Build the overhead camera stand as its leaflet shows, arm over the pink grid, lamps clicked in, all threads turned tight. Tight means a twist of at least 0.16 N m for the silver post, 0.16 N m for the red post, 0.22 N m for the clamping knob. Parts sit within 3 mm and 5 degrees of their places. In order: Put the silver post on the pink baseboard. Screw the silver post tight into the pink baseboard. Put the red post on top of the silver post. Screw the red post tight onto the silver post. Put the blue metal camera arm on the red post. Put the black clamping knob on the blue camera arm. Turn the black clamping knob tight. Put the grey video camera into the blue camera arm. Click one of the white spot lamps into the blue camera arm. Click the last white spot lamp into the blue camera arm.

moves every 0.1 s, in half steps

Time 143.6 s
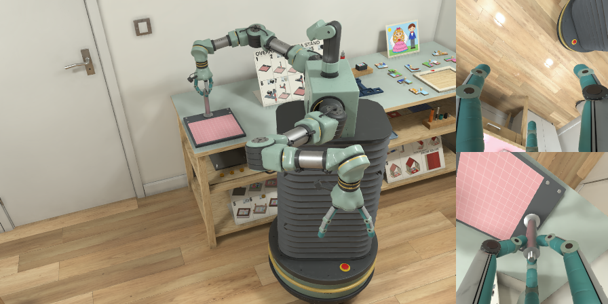C536 R451765741500600500478500598018t500483645i515508646m485508646e520697749 L569740478500600500505500600142t500582647i571459647m429459647e512697513

R502498503500628500500
R501498504500628500500
R501498504500628500500
R501498502501628502500
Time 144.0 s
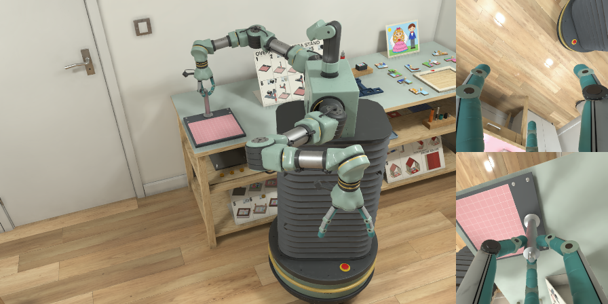C536 R451765741501600500556500583018t500483645i514508646m485508646e520698749 L569740478500600500506500600142t500582647i571459647m429459647e512697513

R502498503501628502500
R502498503501628502500
R502498503500628500500
R502496503500628500500
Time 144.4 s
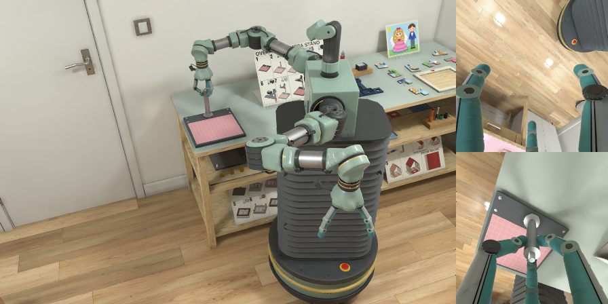C536 R451765741500600500599500517018t500483645i514508646m485509646e521699750 L569740478500600500506500600142t500582647i571459647m429459647e512697513

R502496503500628500500
R501496502501628502500
R501496502501628502500
R501496502502628499500
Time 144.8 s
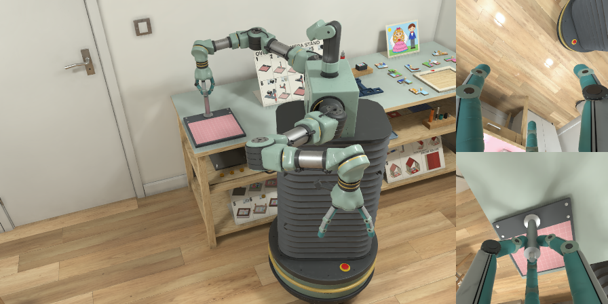C536 R451765741500600500580500440018t500483645i514509646m485509646e521701750 L569740478500600500506500600142t500582647i571459647m429459647e512697513

R502496503500628500500
R501496502500628500500
R502494503501628502500
R501494502503628500500
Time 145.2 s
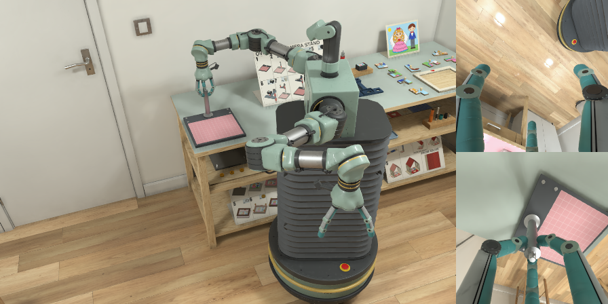C536 R451765741500600500511500401018t500484645i515509646m485509646e521703751 L569740478500600500506500600142t500582647i571459647m429459647e512697513

R501494502503628500500
R501494502501628502500t499520489i471486480
R501494502500628500500
R501494502500628500500e496504495
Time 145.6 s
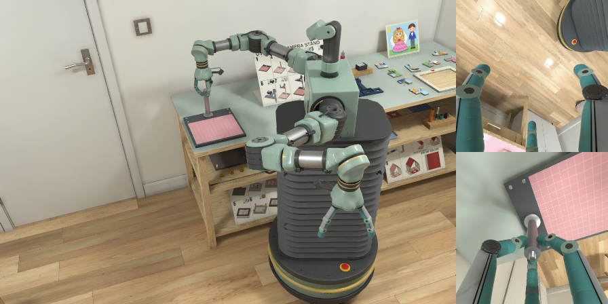C536 R451765741501600500436500423018t500483645i515509646m485509646e521705751 L569740478500600500506500600142t500582647i571459647m429459647e512697513

R500494503500628500500
R500494503501628502500
R501494502501620502500
R502494503501584502500
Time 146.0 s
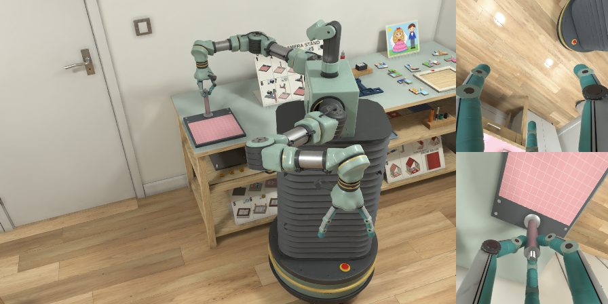C536 R451766741500600500400500490018t500483645i515508646m485509646e521706751 L569740478500600500505500600142t500582647i571459647m429459647e512697513

hold
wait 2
R503496500
hold
R503496500500500500500
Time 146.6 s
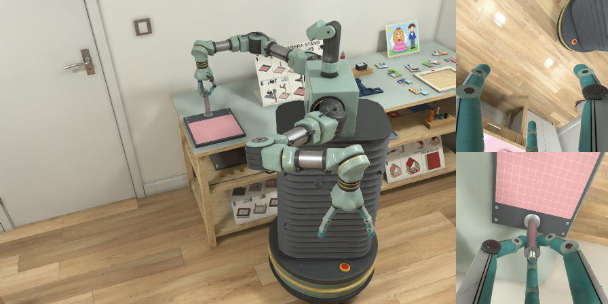C536 R451766741500600500400500500018t500483645i515508646m485509646e521707751 L569740478500600500506500600142t500582647i571459647m429459647e512697513

hold
hold
Ri470487479m528482478
hold
hold
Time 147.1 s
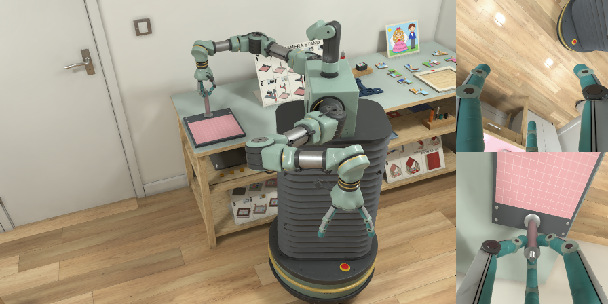C536 R451766741500600500400500500018t500483645i515509646m485509646e521707751 L569740478500600500506500600142t500582647i571459647m429459647e512697513

Rt499520489i472487481m528483480
R501496502500498500500t500510495i485494492m514491492
R501494504500496500500t500499500i500500501m501500500
R501494504500488500500t500498500i501501500m499501500
R502494503500480500500t500498500i502501500m498502500
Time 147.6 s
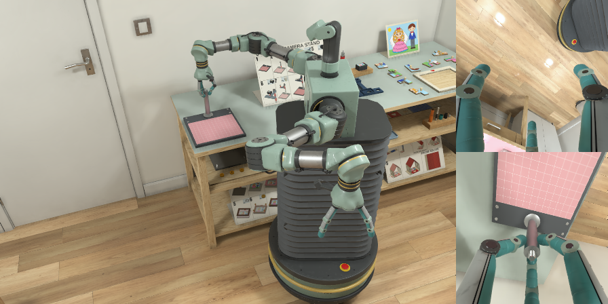C536 R451765741500600500400500498022t500481646i517509647m484509647e521707751 L569740478500600500506500600142t500582647i571459647m429459647e512697513

R501496502500460500500t500497500i502502499m497502500
R503498500500438500500i501501499
R503498500500408500500t500499500m498501500
R503498500500388500500
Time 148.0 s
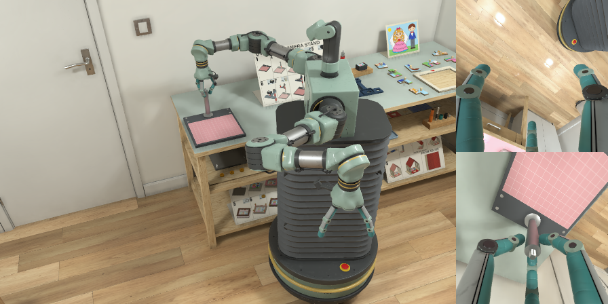C536 R451765741500600500407500462027t500478646i519511646m481511646e521705751 L569740478500600500506500600142t500582647i571459647m429459647e512697513

R502498499500374500500
R502498499500372500500
R503498500500370500500
R501498502499370498500i501501500m499500500
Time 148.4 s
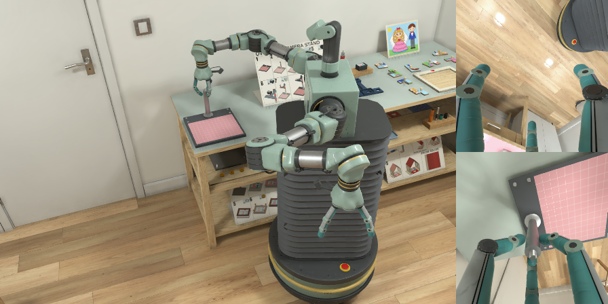C536 R451765741500600501463500407027t500478646i519511646m481511646e521704751 L569740478500600500506500600142t500582647i571459647m429459647e512697513

R503498500499370498500t500499500
R502496499500370500500t500498500m499501500
R503498500498370501500i501500500m499501500
R503498500498370501500
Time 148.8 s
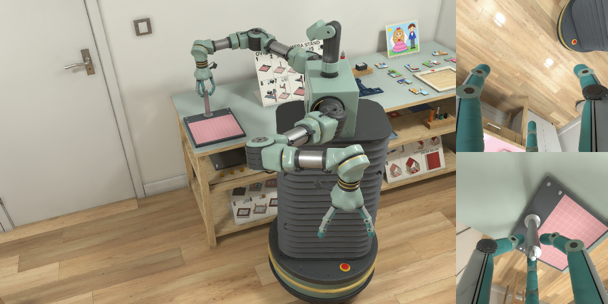C536 R451765741500600501533500406030t500477646i520512646m480511646e521702750 L569740478500600500506500600142t500582647i571459647m429459647e512697513

R502498503500370500500
R501496502500370500500
R503498500500370500500
R502498499499372498500
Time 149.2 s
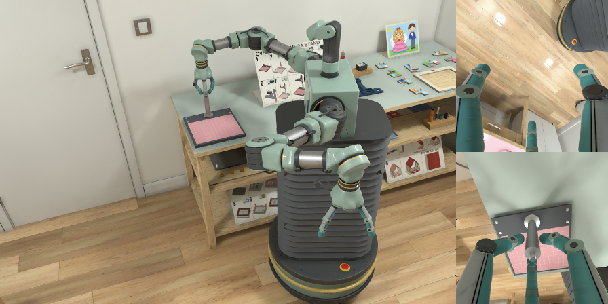C536 R451765741500600500595500470031t500477646i520512646m479512646e520700750 L569740478500600500506500600142t500582647i571459647m429459647e512697513

R503498500500372500500
R503496500498370501500
R503498500498370501500
R503498500500370500500
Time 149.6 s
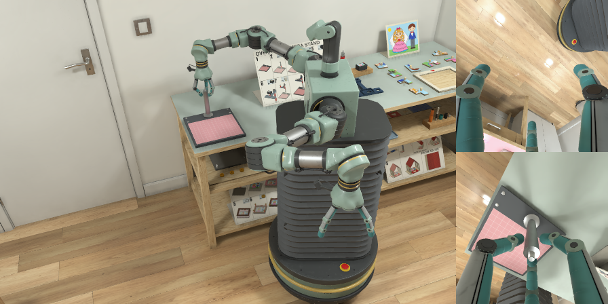C536 R451765741500600500587500549031t500477646i520512646m479512646e521699750 L569740478500600500506500600142t500582647i571459647m429459647e512697513

R501498502500370500500
R503496500500370500500
R503496500499370498500
R503498500499370498500
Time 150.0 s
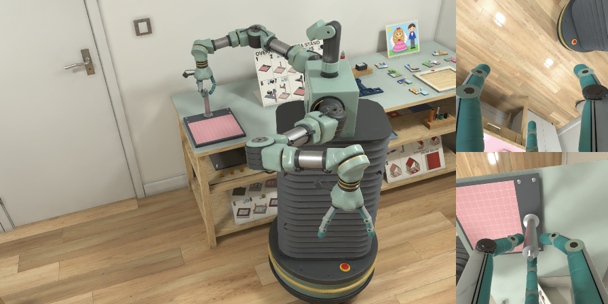C536 R451765741500600501523499597031t500477646i520512646m479512646e520697749 L569740478500600500506500600142t500582647i571459647m429459647e512697513

R503498500499370498500
R503498500498370501500
R503498500498370501500
R503498500498378501500
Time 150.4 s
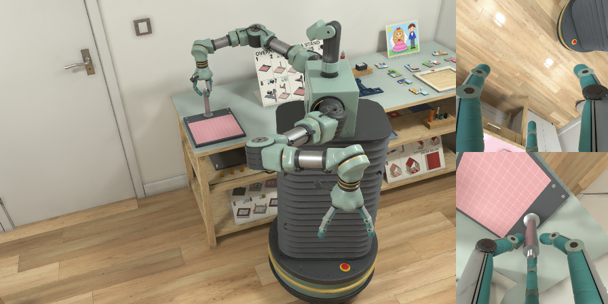C536 R451765741500600500444500583031t500477646i520512646m479512646e520697749 L569740478500600500506500600142t500582647i571459647m429459647e512697513

R502496499500416500500
hold
hold
hold
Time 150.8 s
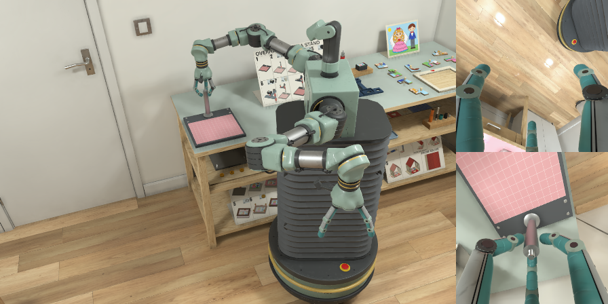C536 R451765741500600500418500557031t500477646i520512646m479512646e520696749 L569740478500600500506500600142t500582647i571459647m429459647e512697513

R502498503500502500500t500503500i497498500m503498500
R502498503500504500500i496498500m504498500
R503498500500512500500t500503500m504498500
R503498500500520500500t500499500i496498500m504498500
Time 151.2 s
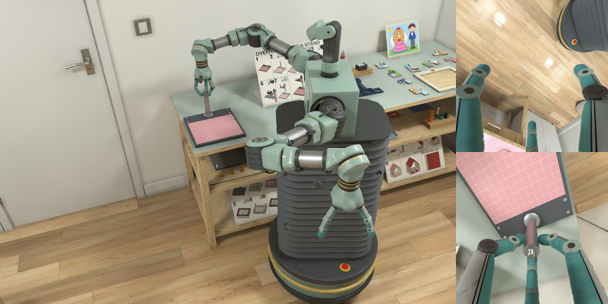C536 R451765741500600500420500561024t500479646i517510646m483510646e520696749 L569740478500600500506500600142t500582647i571459647m429459647e512697513

R503498500500540500500i496498500m504498500
R503498500500562500500i500499500m504497500
R503498500500592500500m504497500
R506498501500614500500t500508497i489494494m510493494
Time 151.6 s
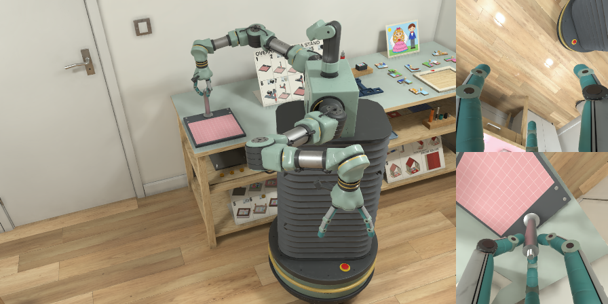C536 R451765741501600500453500589023t500477646i517509647m486509647e520697749 L569740478500600500506500600142t500582647i571459647m429459647e512697513

R504498499501626502500t500517492i477488486m520487486
R504498499501628502500t500524488i470484479m527482478
R503496498501630502500m526483479
R503496498500630500500t500521489
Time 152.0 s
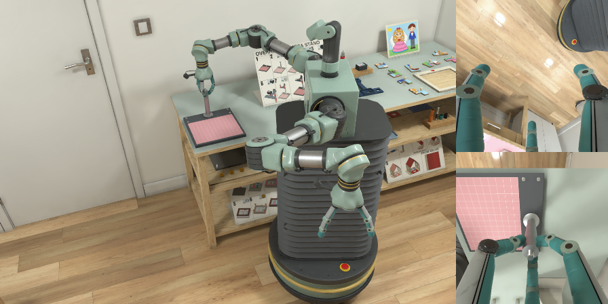C536 R451765741500600500533500595018t500480645i514508646m488509646e521698750 L569740478500600500506500600142t500582647i571459647m429459647e512697513

R502496499500630500500t500521489
R502496499500630500500
R502496499501630502500e495502496
R502496499501630502500
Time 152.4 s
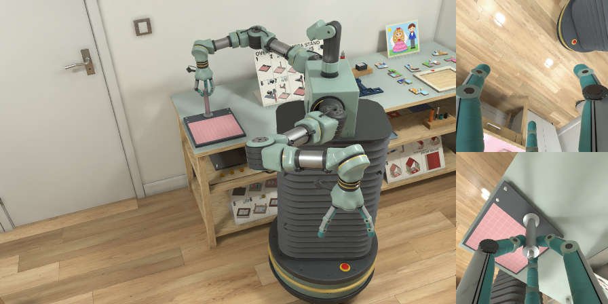C536 R451765741501600500591500540018t500480645i514508646m488509646e521699750 L569740478500600500506500600142t500582647i571459647m429459647e512697513

R500496500501630502500
R500496500501630502500
R498496501500630500500
R498496501500630500500
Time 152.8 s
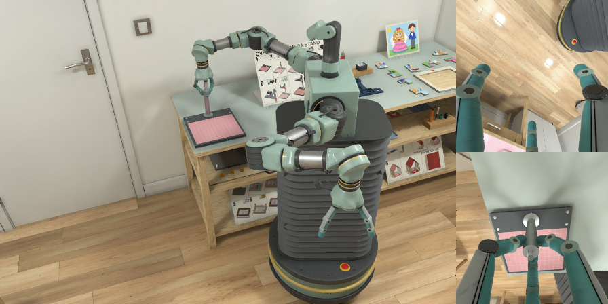C536 R451765740500600500592500460018t500481645i514508646m488509646e521700750 L569740478500600500505500600142t500582647i571459647m429459647e512697513

R500496503500630500500
R500496503503630500500
R500496503503630500500
R500496503503630500500
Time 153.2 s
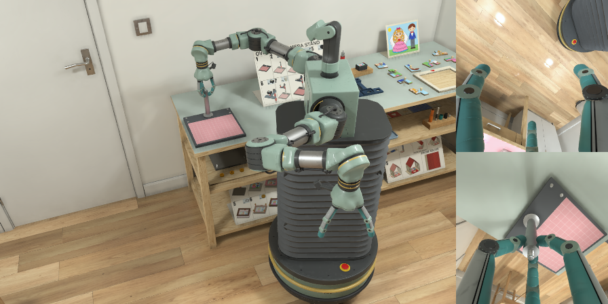C536 R451765740500600500543500410018t500481645i514508646m488509646e521702750 L569740478500600500505500600142t500582647i571459647m429459647e512697513

R501496504500630500500
R501496504500632500500
R501496504500632500500
R501496504501630502500
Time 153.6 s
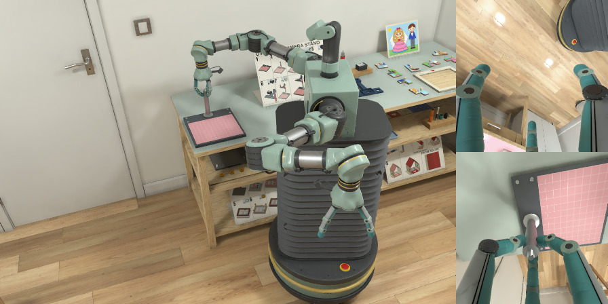C536 R450766740500600500453500412018t500481645i514508646m488509646e520704751 L569740478500600500506500600142t500582647i571459647m429459647e512697513

R504496505501630502500
R504496505500630500500
R504496505500630500500
R504496505500624500500
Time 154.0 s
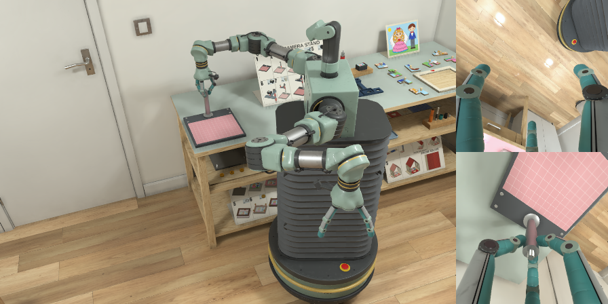C536 R450766741500600500403500474018t500481645i514508646m488509646e521706751 L569740478500600500506500600142t500582647i571459647m429459647e512697513

R505496504502584499500
R504496502500542500500
hold
hold
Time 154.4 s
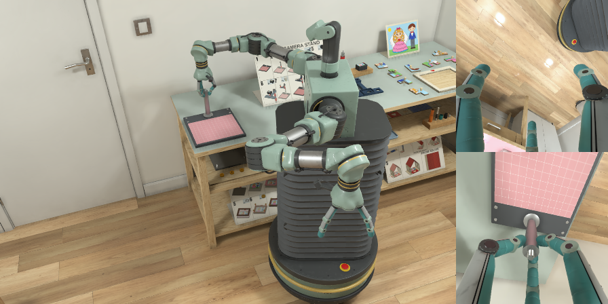C536 R450766741500600500400500502018t500481645i514508646m488509646e521708751 L569740478500600500506500600142t500582647i571459647m429459647e512697513

hold
R504496502500496500500t500511495i485491491m514490491
R504496502500494500500t500499500i499500500m501500500
R504496502500488500500t500498500i501501500m499501500
R504496502500480500500t500497500i502501500m498501500
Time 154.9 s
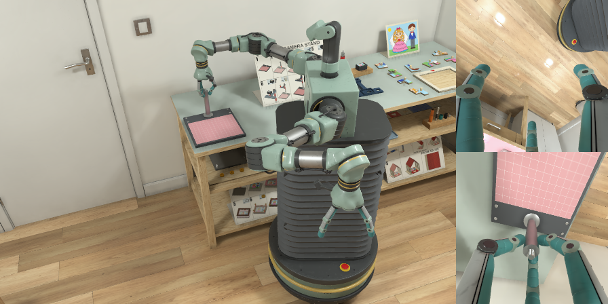C536 R450765741500600500400500497022t500479645i516510646m486511647e521707751 L569740478500600500506500600142t500582647i571459647m429459647e512697513

R504498502500460500500
R503498500500436500500
R503498500500408500500t500502500
R502498499500388500500i500499499
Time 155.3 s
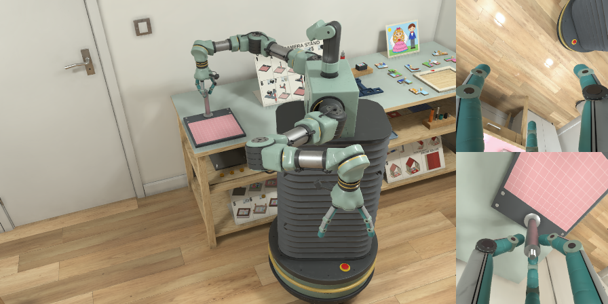C536 R451765741500600500411500455024t500478645i517511646m485511646e521706751 L569740478500600500506500600142t500582647i571459647m429459647e512697513

R503498500500376500500
R503498500500370500500i500498499
R503496500500370500500
R503496500500370500500
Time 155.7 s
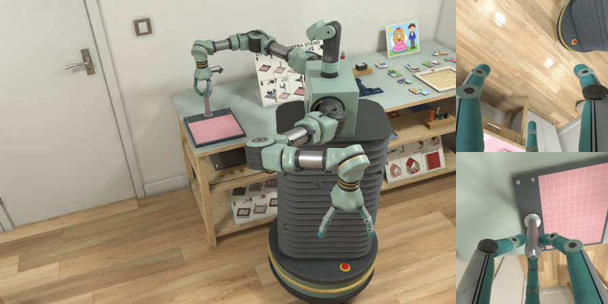C536 R451765741500600500471500404024t500479645i518510646m484511646e521704751 L569740478500600500506500600142t500582647i571459647m429459647e512697513

R503498500500370500500i499498499
R503498500500370500500
R503498500500370500500m501501499
R503498500500370500500i498499500
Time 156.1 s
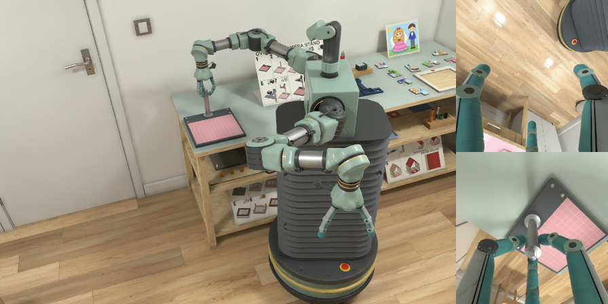C536 R451765741500600500551500414024t500479645i518510645m484511646e521702751 L569740478500600500506500600142t500582647i571459647m429459647e512697513

R503498500499370498500
R503496500499370498500m502500499
R503496500498370501500
R503498500498370501500
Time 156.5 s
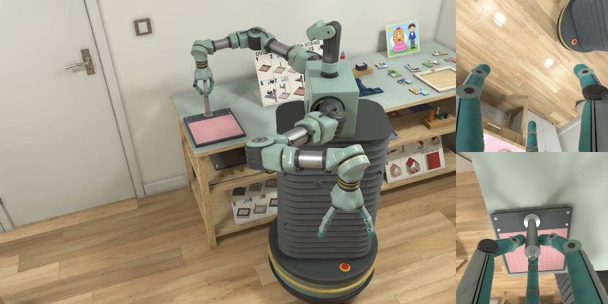C536 R451765741500600500598500479024t500479645i517510646m484512646e520701750 L569740478500600500506500600142t500582647i571459647m429459647e512697513

R504498502498370501500
R501498502500370500500
R501496502500370500500
R503498500500370500500i500501500m502499500
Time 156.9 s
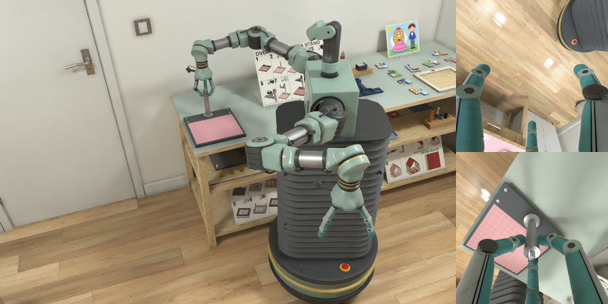C536 R451765741500600500582499558023t500479645i517509646m484512646e520699750 L569740478500600500506500600142t500582647i571459647m429459647e512697513

R503498500500370500500
R503498500498370501500
R501498502498370501500m502499499
R501498502500370500500
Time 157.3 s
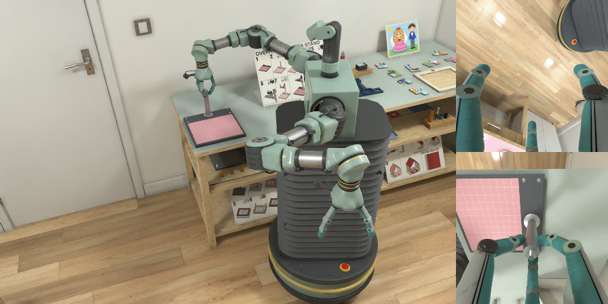C536 R451765741500600500513500599023t500479645i517510646m485511646e521698750 L569740478500600500506500600142t500582647i571459647m429459647e512697513

R503498500500370500500
R502498499499370498500
R503496500499370498500
R501498502500378500500
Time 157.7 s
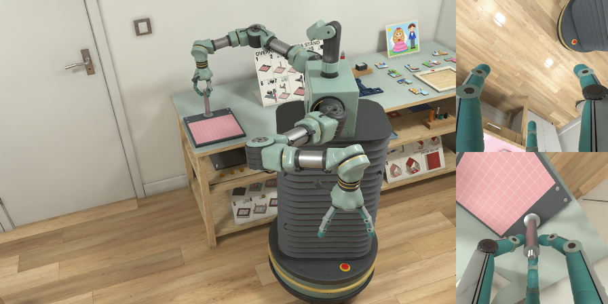C536 R451765741501600500436500577023t500479645i517511646m485511646e520697749 L569740478500600500506500600142t500582647i571459647m429459647e512697513

R503496500500416500500
R503498500500460500500
Ri500499500
Rm501499500
hold
Rt500502501i498498500m498499501
R502498499500502500500i497498501m497500501
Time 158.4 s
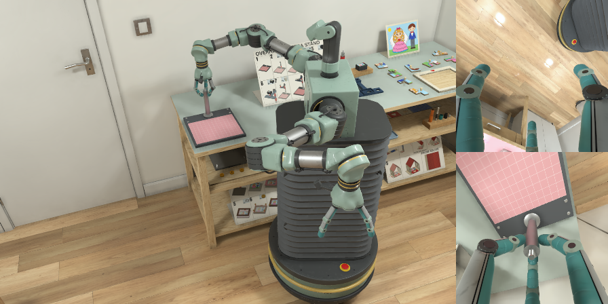C536 R451765741500600501418500557023t500479646i517510646m485510646e520697749 L569740478500600500506500600142t500582647i571459647m429459647e512697513

R502498499500504500500t500498501i501500501m498499501
R503498500500510500500t500506497i491494495m510493495
R503498500500520500500t500514492i481489488m520488488
R503498500500542500500t500516492i479488487m522487487
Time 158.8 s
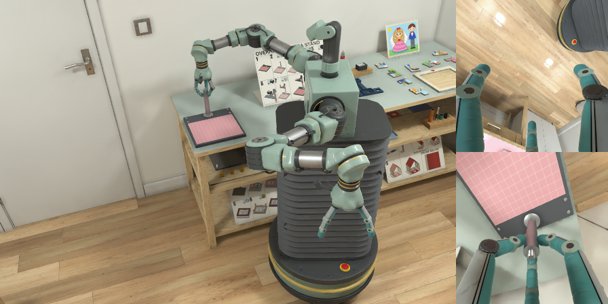C536 R451766741501600501422500562020t500481645i516508646m486509646e520697749 L569740478500600500506500600142t500582647i571459647m429459647e512697513

R504496499498564501500t500514493i481490488m519488488
R504496499500592503500
R504496499501612502500e499500498
R504496499500624500500t500516492i478488486m521487486
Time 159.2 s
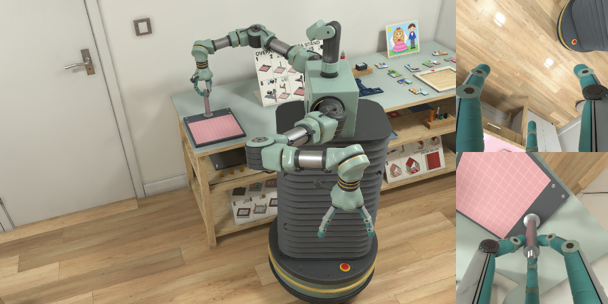C536 R451766741500600500463500593019t500481645i515508645m486509645e521697750 L569740478500600500506500600142t500582647i571459647m429459647e512697513

R503496498500628500500t500518491i476487484m523485484
R503496498500630500500t500520489i473486481m526484481
R503496498500630500500
R503496498500630500500
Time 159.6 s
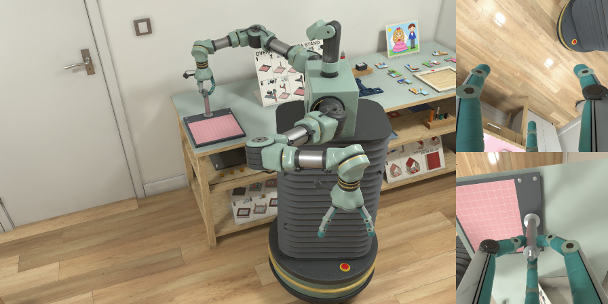C536 R451766741501600500542500591018t500482645i515508645m486509645e521698750 L569740478500600500506500600142t500582647i571459647m429459647e512697513

R503496498501630502500
R503496498503630500500
R500496497500630500500
R500496497500630500500
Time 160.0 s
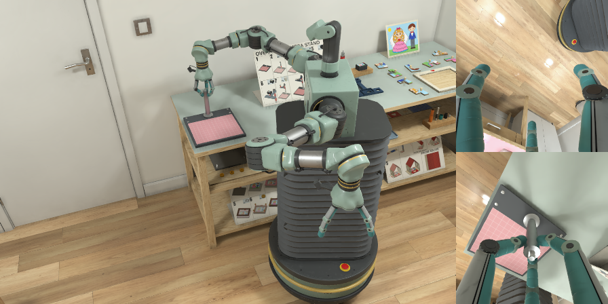C536 R451766741500600500595499531018t500482645i515508645m487509645e521699750 L569740478500600500505500600142t500582647i571459647m429459647e512697513

R500496497500630500500
R500496497501630502500
R500496500501630502500
R500496500501630502500
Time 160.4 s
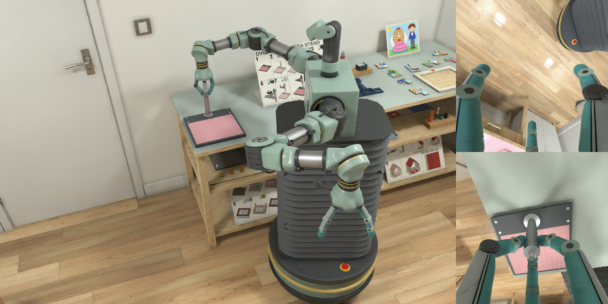C536 R451766740500600500587500451018t500482645i515508645m487509645e521701750 L569740478500600500506500600142t500582647i571459647m429459647e512697513

R500496500500630500500
R500496500500630500500
R500496500500630500500
R500496500502630499500
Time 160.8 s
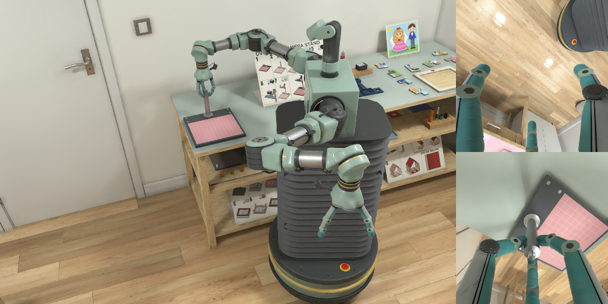C536 R451766740500600500523500403018t500482645i515508645m487509645e521703751 L569740478500600500506500600142t500582647i571459647m429459647e512697513

R500496500500630500500
R501496502500630500500
R501496502501630502500m524483481e495504496
R501496502502630499500
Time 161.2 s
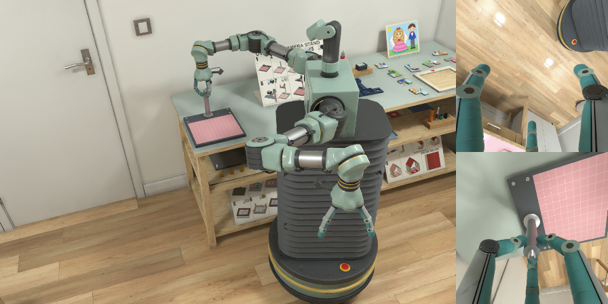C536 R450766741500600500444500417018t500482645i515508645m487509645e520705751 L569740478500600500506500600142t500582647i571459647m429459647e512697513

R501496502502630499500
R503496500500630500500
R504496502501622502500
R504496502501584502500
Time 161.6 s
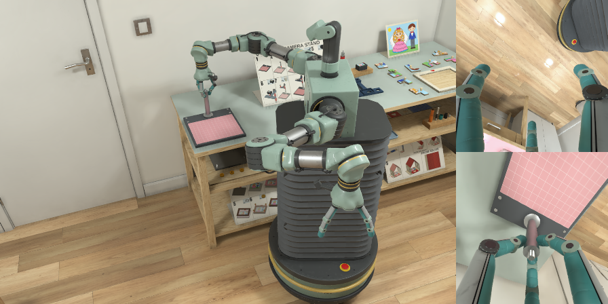C536 R450766741500600500401500483018t500482645i515508645m486508645e520706751 L569740478500600500506500600142t500582647i571459647m429459647e512697513

R503494500500540500500
Rt500518491i475488484m522485484
Rt500513494i480491489m517488489
hold
